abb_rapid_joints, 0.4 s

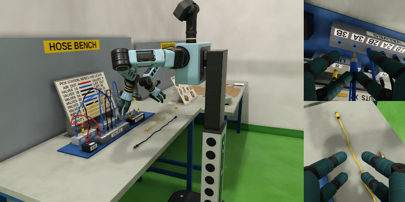R joints 87 17 -120 101 94 -104 -73, 325 -178 139, -26 -66 -71, -93 37 -1, 20, tips 19 -18 131, 19 18 131, -19 18 131, -19 -18 131. L joints 96 49 -122 124 57 -68 11, 431 190 142, 31 10 -95, -28 96 0, 40, tips 19 28 131, 19 -28 131, -19 -10 131, -19 9 131. Torso joints 838. Base. Camera -350 1401 574, 42 -87 -25, -90 -43 -2
T_ROB_R: MoveAbsJ [87.2,17.4,-119.8,101.1,93.7,-103.7,-73.0], vmax, fine, tool0;
T_ROB_R: g_MoveTo 20.2;
T_ROB_R: Set_thumb [18.6,-18.3,131.2];
T_ROB_R: Set_index [18.6,18.1,131.0];
T_ROB_R: Set_middle [-18.6,18.3,131.3];
T_ROB_R: Set_ring [-18.6,-18.2,131.3];
T_ROB_L: MoveAbsJ [96.3,49.1,-121.8,123.9,57.3,-67.9,10.9], vmax, fine, tool0;
T_ROB_L: g_MoveTo 40.1;
T_ROB_L: Set_thumb [18.6,28.0,131.0];
T_ROB_L: Set_index [18.6,-28.3,131.0];
T_ROB_L: Set_middle [-18.6,-9.9,130.7];
T_ROB_L: Set_ring [-18.6,8.8,130.8];
Set_torso [838.5];
Set_base [0.0,0.0,0.0];

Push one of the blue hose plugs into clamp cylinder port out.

T_ROB_R: MoveAbsJ [83.2,10.0,-134.4,98.7,83.9,-109.4,-79.9], vmax, fine, tool0;
T_ROB_R: g_MoveTo 20.1;
T_ROB_R: Set_index [18.6,17.6,131.1];
T_ROB_R: Set_middle [-18.6,18.2,131.4];
T_ROB_R: Set_ring [-18.6,-18.8,131.2];
T_ROB_L: MoveAbsJ [92.1,46.4,-123.0,120.3,52.3,-66.6,16.3], vmax, fine, tool0;
T_ROB_L: g_MoveTo 40.3;
T_ROB_L: Set_thumb [18.6,28.1,131.1];
T_ROB_L: Set_index [18.6,-28.5,131.0];
T_ROB_L: Set_middle [-18.6,6.7,122.2];
T_ROB_L: Set_ring [-18.6,-6.7,123.1];
Set_base [-0.1,-0.1,0.0];
